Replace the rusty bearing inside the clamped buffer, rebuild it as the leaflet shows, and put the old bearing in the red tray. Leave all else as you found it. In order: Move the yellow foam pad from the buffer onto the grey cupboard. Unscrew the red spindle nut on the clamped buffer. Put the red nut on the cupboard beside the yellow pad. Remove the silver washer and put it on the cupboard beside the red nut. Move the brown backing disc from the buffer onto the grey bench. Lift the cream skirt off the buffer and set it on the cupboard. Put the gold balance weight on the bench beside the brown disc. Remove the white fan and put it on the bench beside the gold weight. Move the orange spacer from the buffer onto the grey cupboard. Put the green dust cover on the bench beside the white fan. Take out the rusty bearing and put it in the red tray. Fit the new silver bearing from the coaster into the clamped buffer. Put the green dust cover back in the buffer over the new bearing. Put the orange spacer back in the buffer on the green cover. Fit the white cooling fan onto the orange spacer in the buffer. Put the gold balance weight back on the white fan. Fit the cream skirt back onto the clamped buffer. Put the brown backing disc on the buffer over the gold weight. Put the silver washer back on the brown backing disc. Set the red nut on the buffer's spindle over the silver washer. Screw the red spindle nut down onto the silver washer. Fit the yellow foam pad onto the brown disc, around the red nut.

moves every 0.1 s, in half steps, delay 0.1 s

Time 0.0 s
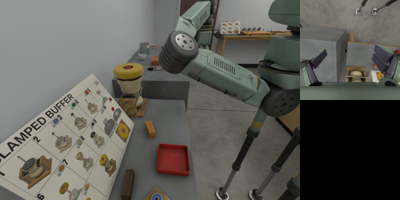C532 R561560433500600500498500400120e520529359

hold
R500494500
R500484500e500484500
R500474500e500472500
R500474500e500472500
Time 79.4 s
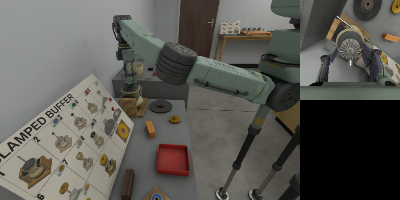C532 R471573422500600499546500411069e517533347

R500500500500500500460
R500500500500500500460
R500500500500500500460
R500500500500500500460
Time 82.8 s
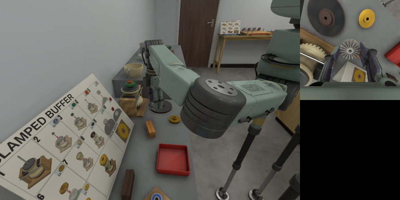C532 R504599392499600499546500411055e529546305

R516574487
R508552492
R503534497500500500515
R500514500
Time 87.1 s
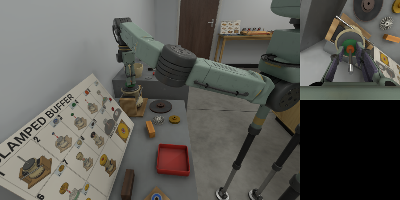C532 R471576422500600500546500411031e516534346

hold
hold
hold
hold
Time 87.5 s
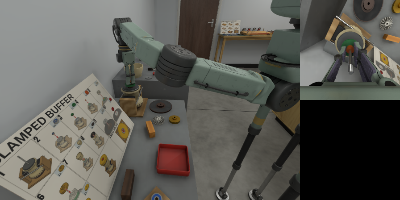C532 R471576422500600500546500411020e516534346

hold
hold
R500474500
R500446500
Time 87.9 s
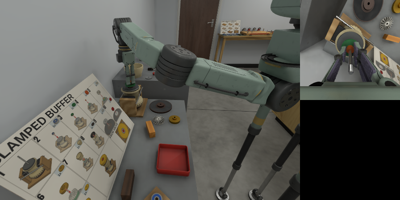C532 R471576422500600500546500411020e516534346

R500430500
R500426500
R500426500
R503426503
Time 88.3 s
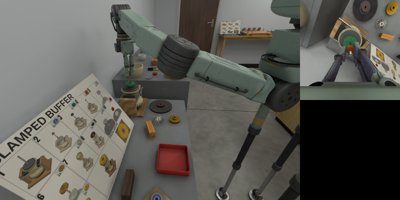C532 R471562422500600500546500411020e518528350

R511444511
R523464523
R539480542
R557492559
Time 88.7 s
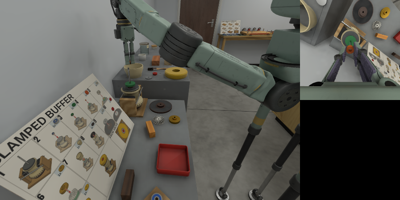C532 R474549425500600500546500411020e521521357

R565508568
R564524566
R560540562
R557550559
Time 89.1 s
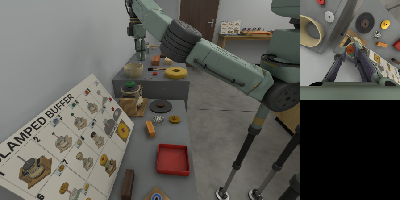C532 R486551438500600499546499411020e521521361

R554556556
R554562556
R549564551
R548568547
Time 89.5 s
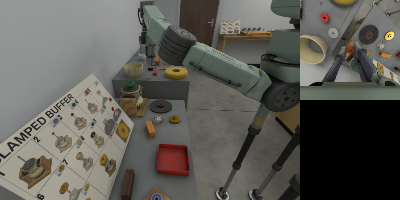C532 R498563450500600499546499411020e519526366

R545570546
R542570543
R534568534
R523564523
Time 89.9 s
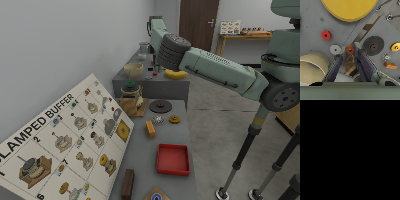C532 R508578460500600499546499411020e518532372

R511548511
R503530503502500499515
R500514500
R500504500500500500500
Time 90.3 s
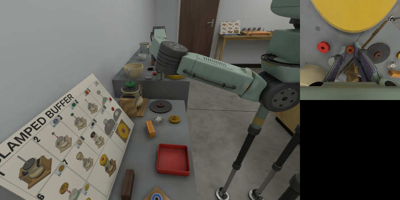C532 R512589463500600500546500411020e517537374

hold
R500500500
hold
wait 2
R500484500
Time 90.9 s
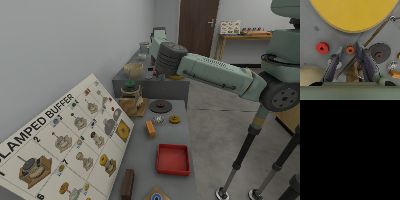C532 R512590463500600500546500411035e517537374

R497466499500500500532
R488446488
R476432473
R460422460
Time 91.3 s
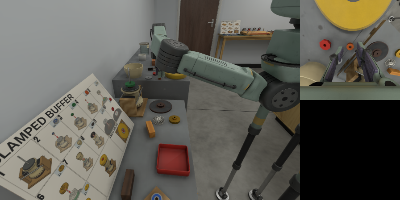C532 R511583463500600500546500411041e517534373

R451424451
R446426444
R443428441
R440436440
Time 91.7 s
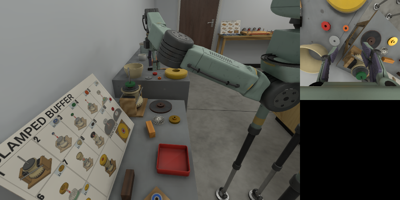C532 R501566452500600500546500411067e519527367

R440442438
R436452436
R431458429
R429478428
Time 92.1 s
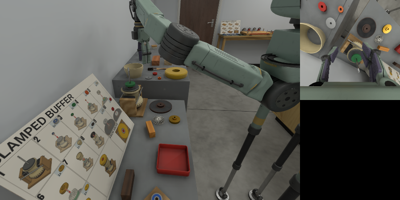C532 R487553439500600500546500411067e520523361

R431498429
R446518444
R462532462
R482548484
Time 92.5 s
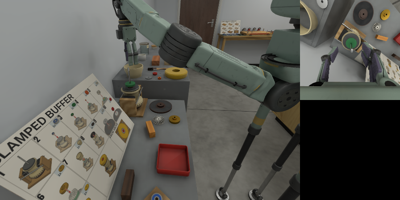C532 R473552424501600500546500411067e520523354

R496562495
R500568500
R500568500
R500566500
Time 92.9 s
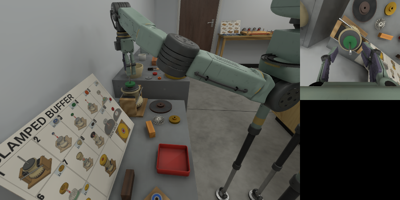C532 R471566422500600499546499411067e517531348

R500558500
R500542500
R500526500
R500512500
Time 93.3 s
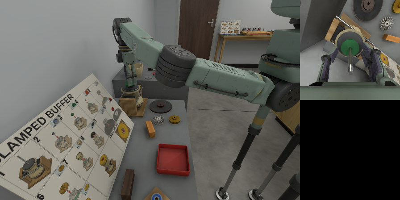C532 R471577422500600499546499411067e516535346

hold
hold
R500498500500500500460
R500498500500500500460
